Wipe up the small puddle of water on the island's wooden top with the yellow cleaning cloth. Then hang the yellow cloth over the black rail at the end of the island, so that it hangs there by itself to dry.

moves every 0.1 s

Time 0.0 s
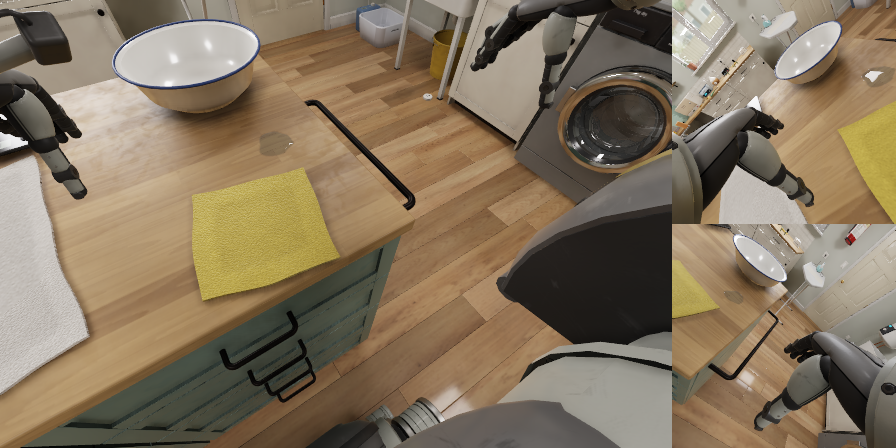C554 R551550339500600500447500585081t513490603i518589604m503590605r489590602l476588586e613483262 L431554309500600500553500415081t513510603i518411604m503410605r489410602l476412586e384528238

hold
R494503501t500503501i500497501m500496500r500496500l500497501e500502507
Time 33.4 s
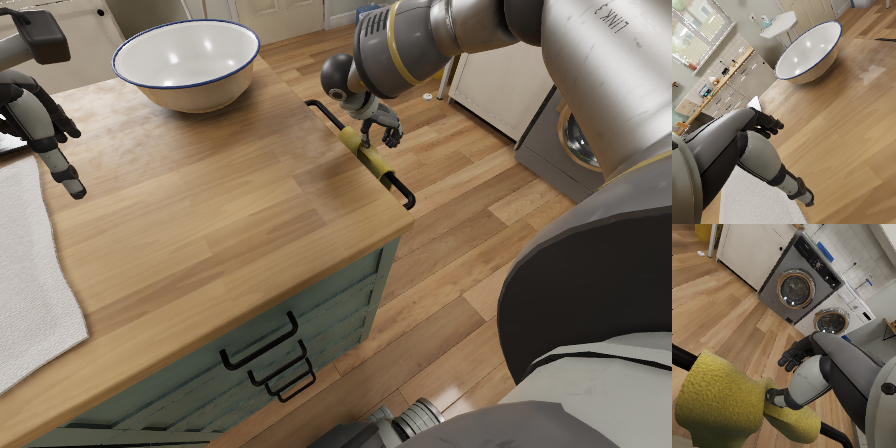C554 R522613389500600500592500540033t513517604i517562605m503563605r489563602l477564592e552526337 L431553309500600500553500415081t513510603i518411604m503410605r489410602l476412586e384528238

hold
hold
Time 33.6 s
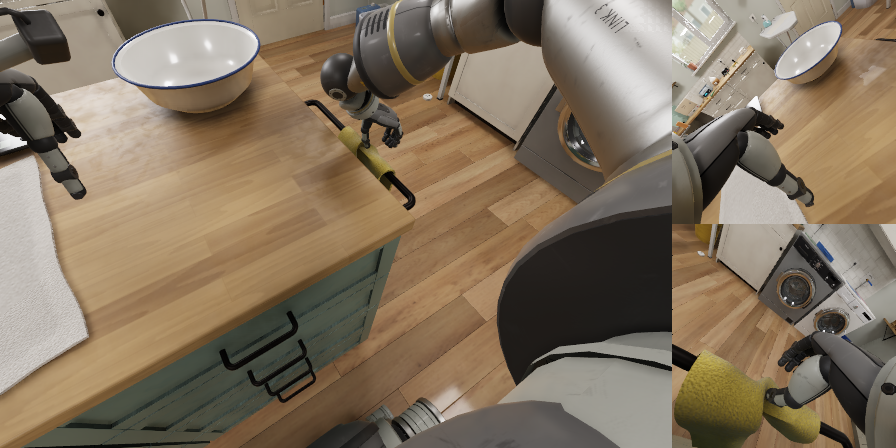C554 R522613389500600500592500540033t513517605i517562605m503563605r489563602l477564592e552526337 L431553309500600500553500415081t513510603i518411604m503410605r489410602l476412586e384528238

hold
hold
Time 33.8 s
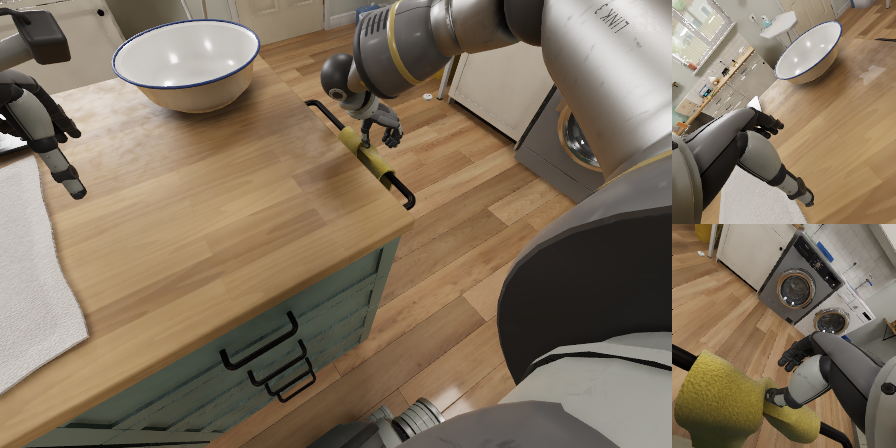C554 R522613389500600500592500540033t513517605i517562605m503563605r489563602l477564592e552526337 L431553309500600500553500415081t513510603i518411604m503410605r489410602l476412586e384528238

Rt500497500
hold
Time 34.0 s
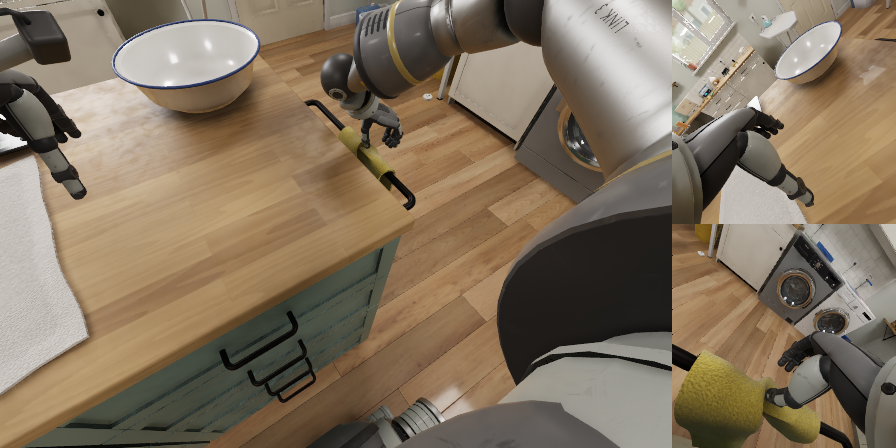C554 R522613389500600500592500540033t513517605i517562605m503563605r489563602l477564592e552526337 L431553309500600500553500415081t513510603i518411604m503410605r489410602l476412586e384528238

hold
R501501501
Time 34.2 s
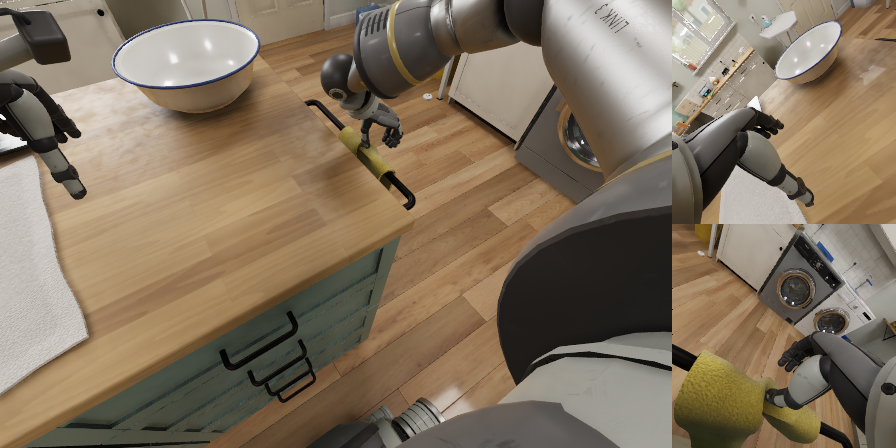C554 R522613389500600500592500540033t513516605i517562605m503563605r489563602l477564592e552526337 L431553309500600500553500415081t513510603i518411604m503410605r489410602l476412586e384528238

hold
R502502501
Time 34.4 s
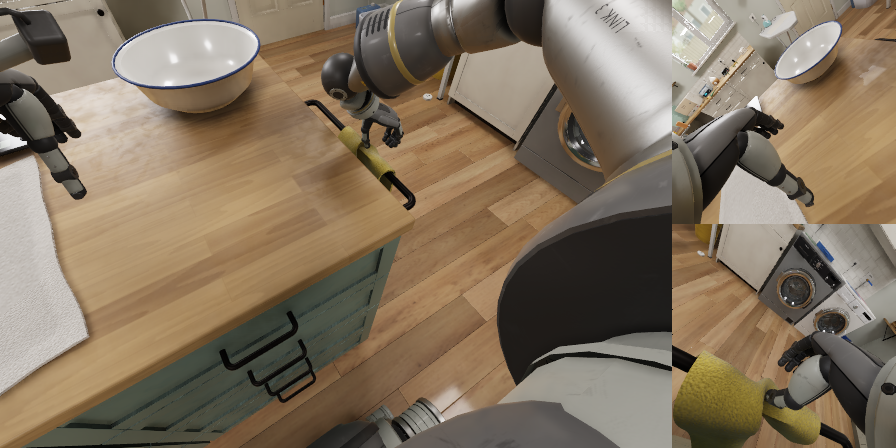C554 R522613389500600500592500540034t513515605i517562605m503563605r489563602l477564592e552526337 L431553309500600500553500415081t513510603i518411604m503410605r489410602l476412586e384528238

R502502502
hold
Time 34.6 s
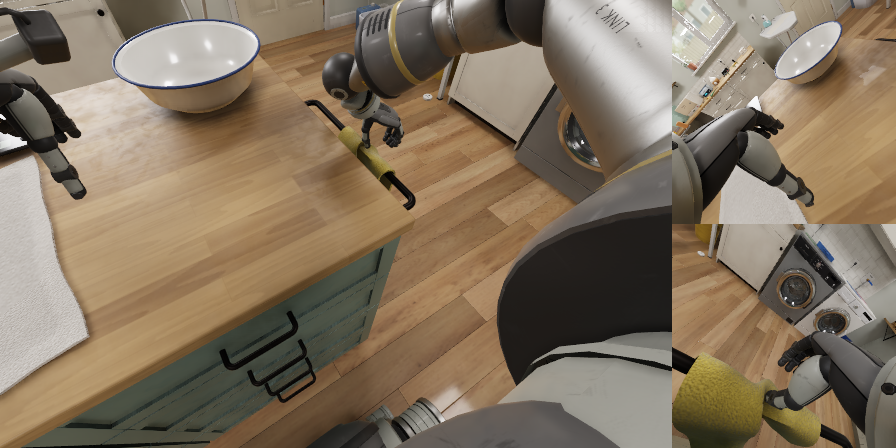C554 R523613390500600500592500540036t512514605i517562605m503563605r489563602l477564592e552527337 L431553309500600500553500415081t513510603i518411604m503410605r489410602l476412586e384528238

Rt501500500
Rt501501500
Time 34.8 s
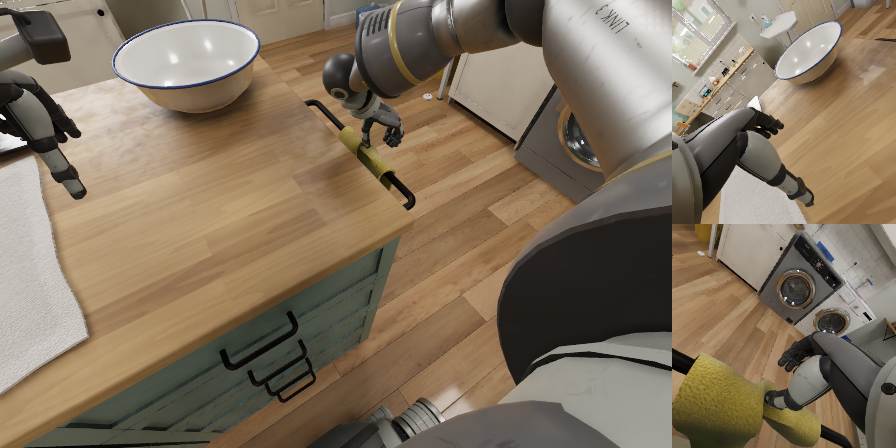C554 R523613390500600500592500540036t512514605i517562605m503563605r489563602l477564592e552527337 L431553309500600500553500415081t513510603i518411604m503410605r489410602l476412586e384528238

hold
Rt501502500
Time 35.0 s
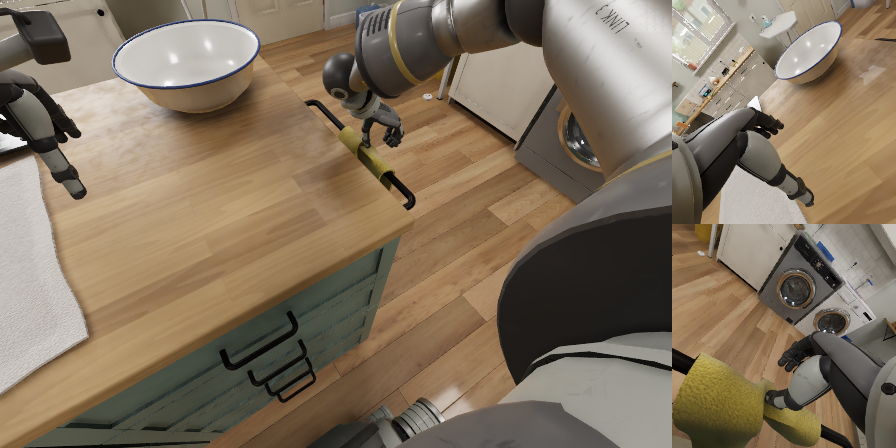C554 R523613390500600500592501540035t512515605i517562605m503563605r489563602l477564592e552527337 L431553309500600500553500415081t513510603i518411604m503410605r489410602l476412586e384528238

hold
hold
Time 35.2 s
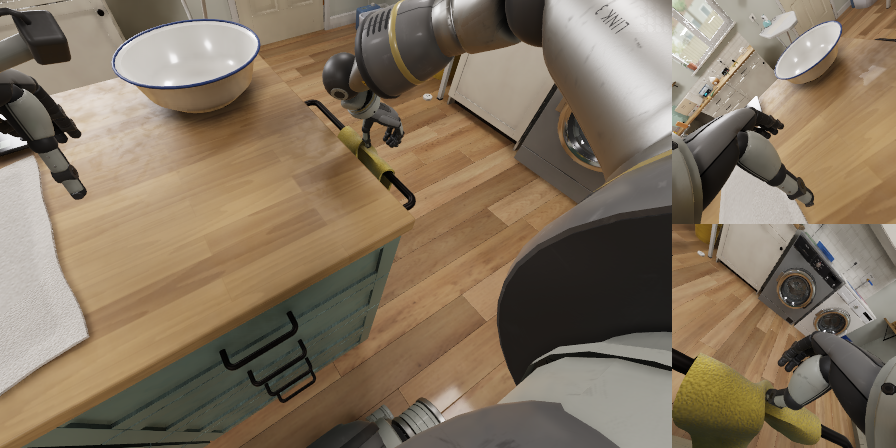C554 R523614390500600500592500540033t513516604i517562605m503563605r489563602l477564592e552527337 L431553309500600500553500415081t513510603i518411604m503410605r489410602l476412586e384528238

hold
hold
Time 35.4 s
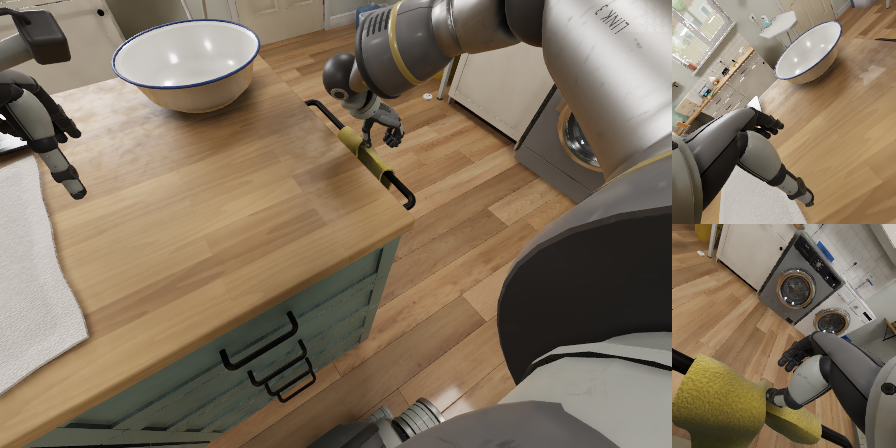C554 R523614390500600500592500540033t513517604i517562605m503563605r489563602l477564592e552527337 L431553309500600500553500415081t513510603i518411604m503410605r489410602l476412586e384528238

hold
hold
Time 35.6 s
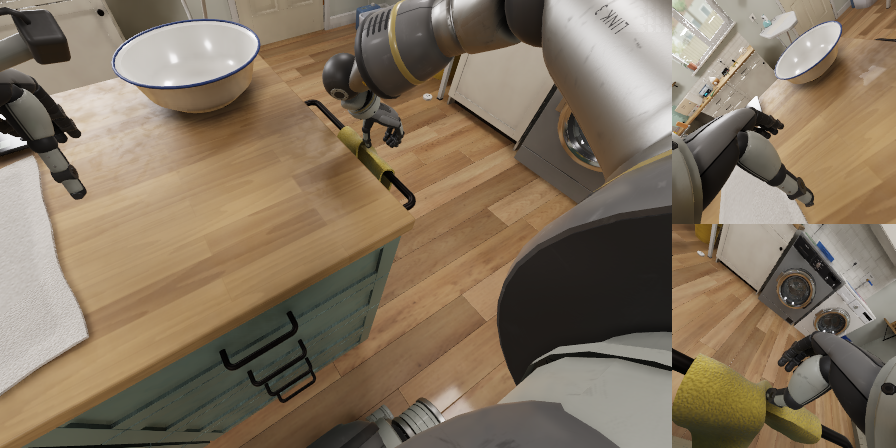C554 R523614390500600500592500540033t513517604i517562605m503563605r489563602l477564592e552527337 L431553309500600500553500415081t513510603i518411604m503410605r489410602l476412586e384528238

hold
hold
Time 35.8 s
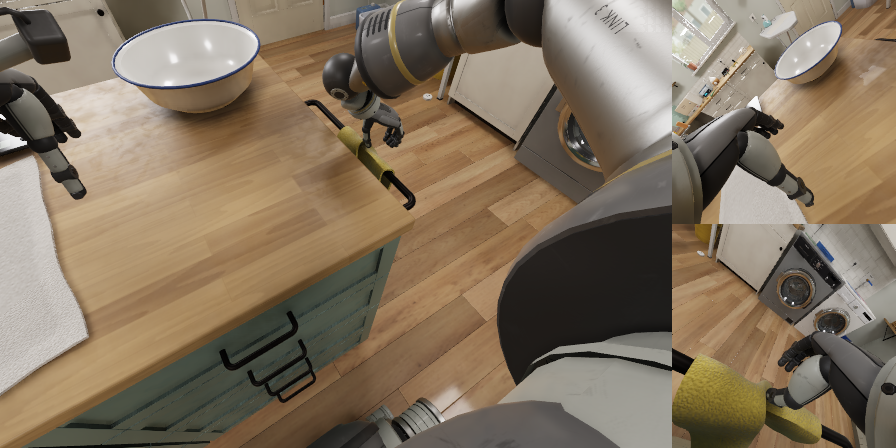C554 R523614390500600500592500540033t513517604i517562605m503563605r489563602l477564592e552527337 L431553309500600500553500415081t513510603i518411604m503410605r489410602l476412586e384528238

Rt500499500
hold
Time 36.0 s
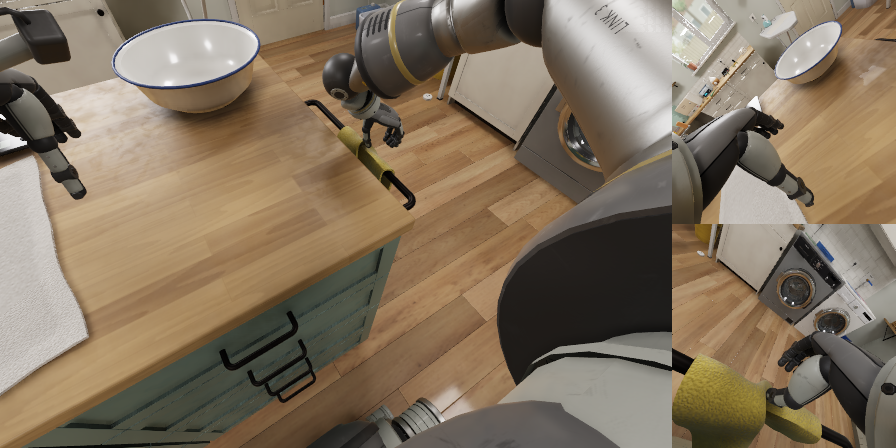C554 R523614390500600500592500540033t513517604i517562605m503563605r489563602l477564592e552527337 L431553309500600500553500415081t513510603i518411604m503410605r489410602l476412586e384528238

Rt499499500
hold
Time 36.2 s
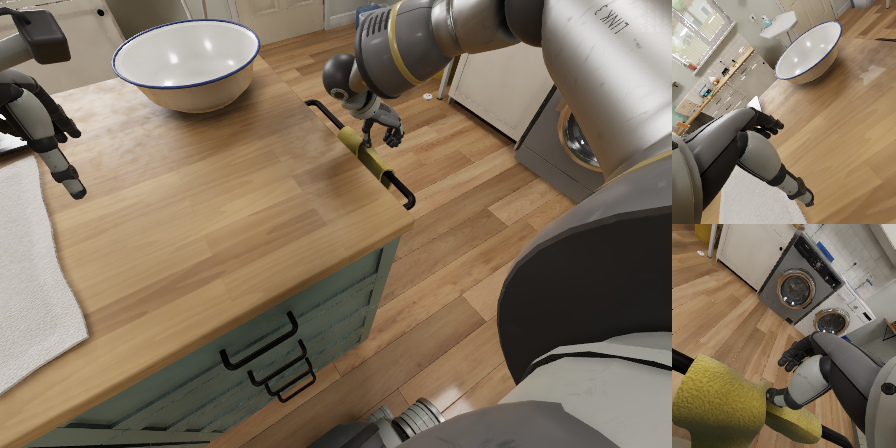C554 R523614390500600500592500540033t513517604i517562605m503563605r489563602l477564592e552527337 L431553309500600500553500415081t513510603i518411604m503410605r489410602l476412586e384528238

hold
hold
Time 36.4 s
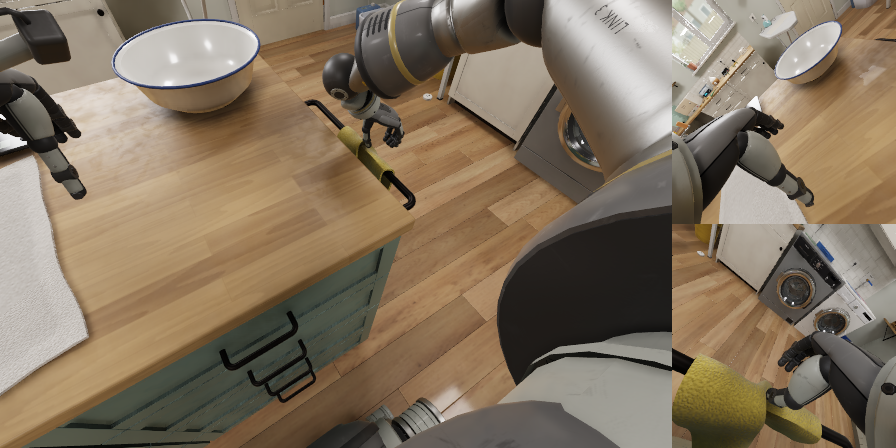C554 R523614390500600500592500540033t513517604i517562605m503563605r489563602l477564592e552527337 L431553309500600500553500415081t513510603i518411604m503410605r489410602l476412586e384528238

R501499500t499496500i500503500m500502500r500502500l500503500
R502497500i500502500l500502500
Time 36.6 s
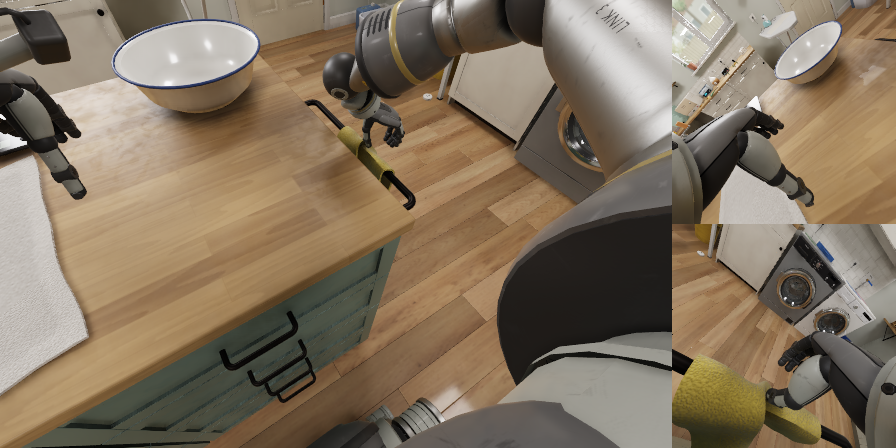C554 R523613389500600500592500540035t513516604i517563605m503564605r489564602l476566592e552526337 L431553309500600500553500415081t513510603i518411604m503410605r489410602l476412586e384528238

R504493501t499493500i500504500m500504500r500504500l500504500
R506489502t500497500i500501500m500501500r500502500l500501500
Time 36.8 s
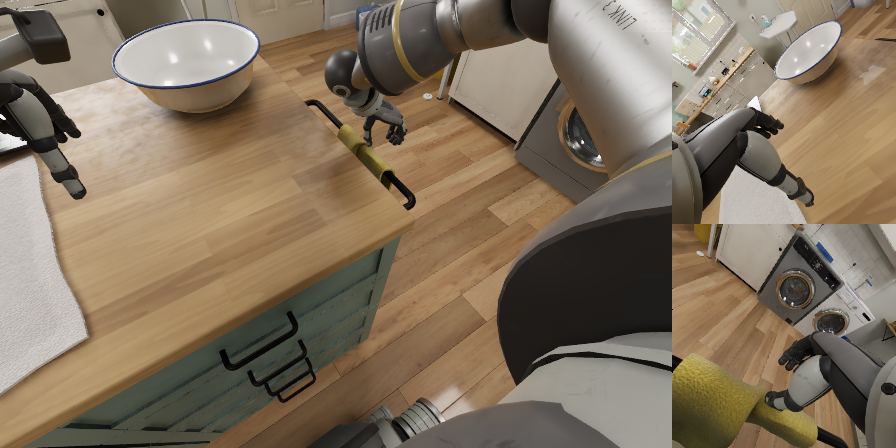C554 R524612390500600500592500540039t512513604i517565605m503565605r489565602l476567592e553526337 L431553309500600500553500415081t513510603i518411604m503410605r489410602l476412586e384528238

R510484502t500496500i500504500m500504500r500504500l500504500
R513482502t501500500i500502500m500502500r500502500l500502500
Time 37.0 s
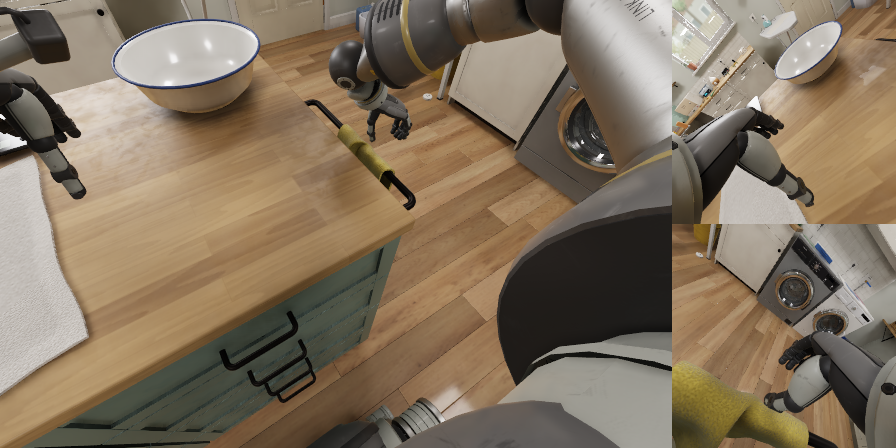C554 R526608390500600500592500540044t512511604i518567605m503567605r489567602l476569592e555524337 L431553309500600500553500415081t513510603i518411604m503410605r489410602l476412586e384528238

R517479501t501497500i500505500m500505500r500505500l501505500
R522477500t500499500i500501500m500501500r500501500l501501500e525490494
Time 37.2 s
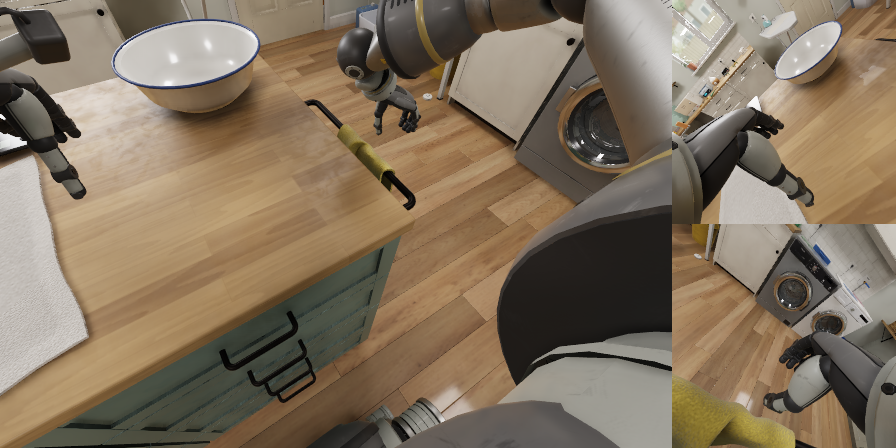C554 R530603390500600500592500540047t513510604i518569606m503569605r489570602l477572592e559521336 L431553309500600500553500415081t513510603i518411604m503410605r489410602l476412586e384528238

R526476499t500496500i500504500m500504500r500504500l500503500
R527476498t500499500i500501500m500501500r500501500l500501500
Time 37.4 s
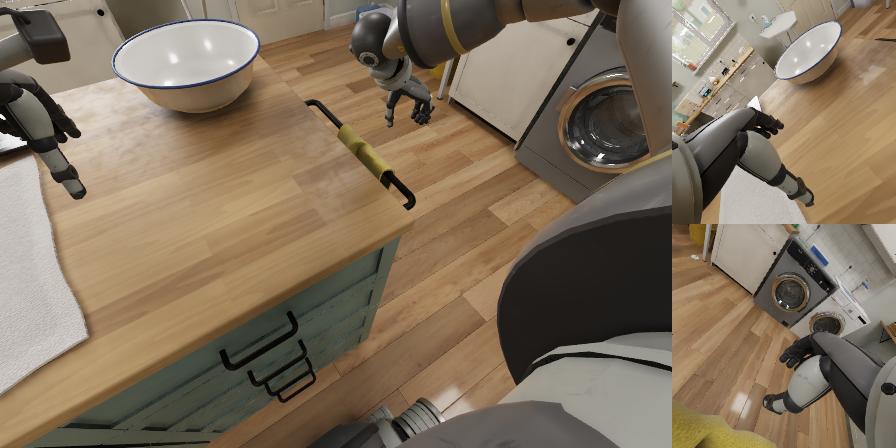C554 R536598390500600500592500540050t513508604i518570606m503571605r489571602l477573592e566519334 L431553309500600500553500415081t513510603i518411604m503410605r489410602l476412586e384528238

R526476498t500496500i500504500m500504500r500504500l500502500
R525477498t500494500i500506500m500506500r500506500l500505499
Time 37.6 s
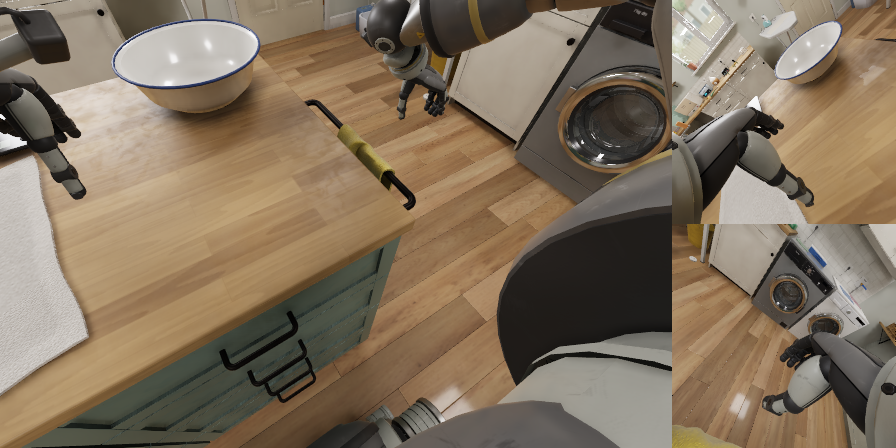C554 R540594390500600500592500540051t513508604i518571606m503571605r489572602l477574592e572516332 L431553309500600500553500415081t513510603i518411604m503410605r489410602l476412586e384528238

R520483499m500505500r500505500
R512490500
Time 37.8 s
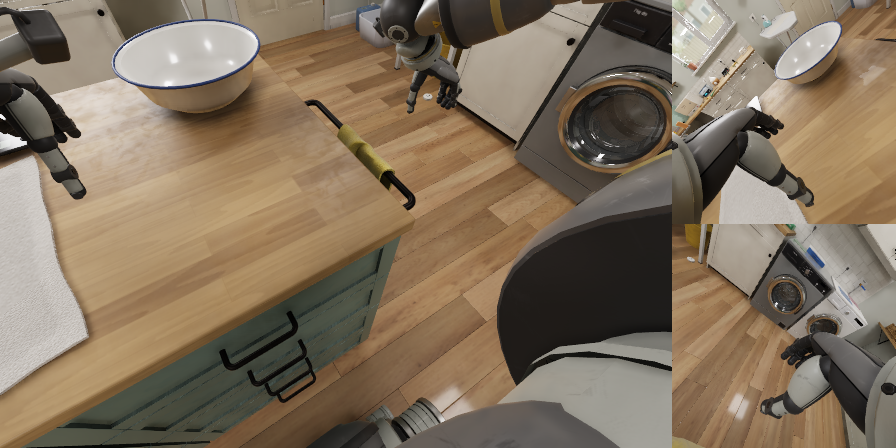C554 R545589390500600500592500540061t512503604i518576606m503576605r489576602l477576591e576515330 L431553309500600500553500415081t513510603i518411604m503410605r489410602l476412586e384528238

R505496500
hold
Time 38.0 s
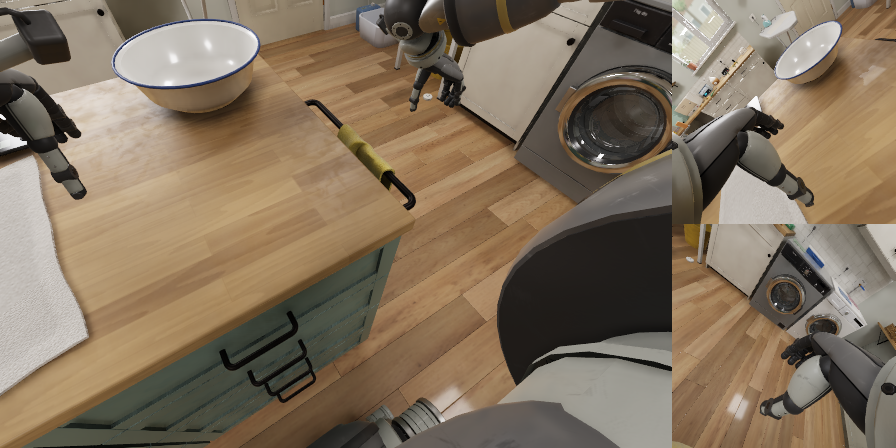C554 R546589389500600500592500540061t512502604i518576606m503576605r489577602l477576591e577514329 L431553309500600500553500415081t513510603i518411604m503410605r489410602l476412586e384528238

hold
R500500500
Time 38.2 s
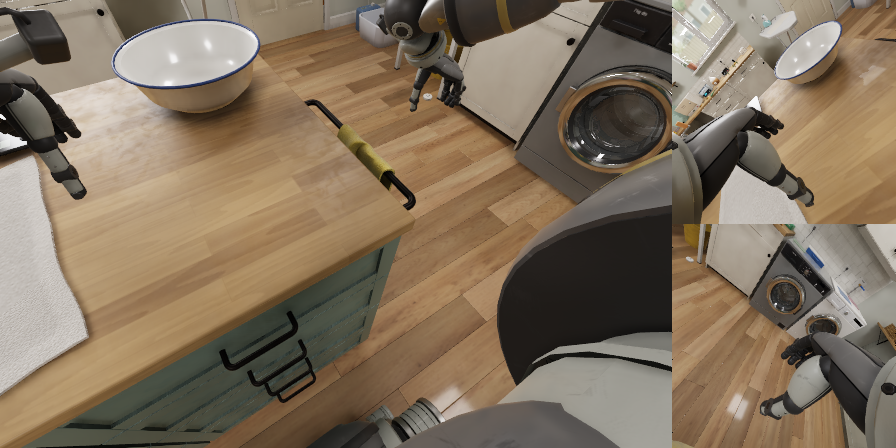C554 R546589389500600500592500540062t512502604i518576606m503576605r489577602l477576591e577514329 L431553309500600500553500415081t513510603i518411604m503410605r489410602l476412586e384528238

hold
R500500500
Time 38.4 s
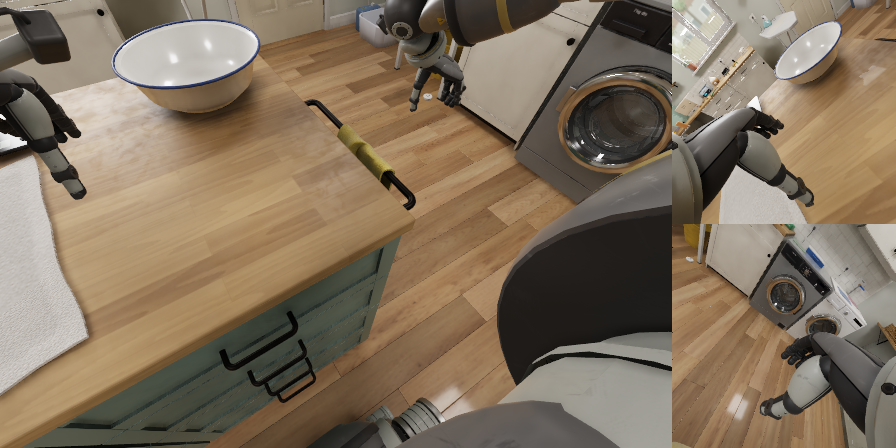C554 R546589389500600500592500540062t512502604i518576606m503576605r489577602l477576591e577514329 L431553309500600500553500415081t513510603i518411604m503410605r489410602l476412586e384528238

hold
hold
